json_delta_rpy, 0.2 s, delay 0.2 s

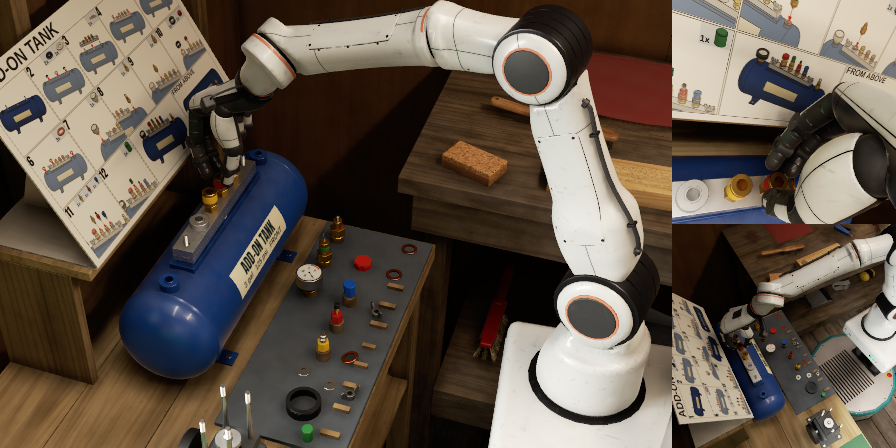R 696 -206 267, 0 8 -100, 80 -60 -5, 21, tips 21 45 177, 35 84 178, 8 90 178, -15 60 81, -32 59 74. Base. Camera 187 1088 1263, 18 -76 -63, -97 -24 1

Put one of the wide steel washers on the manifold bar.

{"arm": {"position": {"x": -7.9, "y": 3.7, "z": 9.6}, "rotation": {"roll": -1.9, "pitch": 0.4, "yaw": -13.1}, "grip": 0.17, "thumb": {"thumb_x": -0.3, "thumb_y": 1.4, "thumb_z": -0.2}, "middle": {"middle_x": 0.2, "middle_y": -1.0, "middle_z": 0.3}, "ring": {"ring_x": -0.3, "ring_y": -0.4, "ring_z": 3.9}, "little": {"little_x": 0.9, "little_y": -1.3, "little_z": 1.7}}}
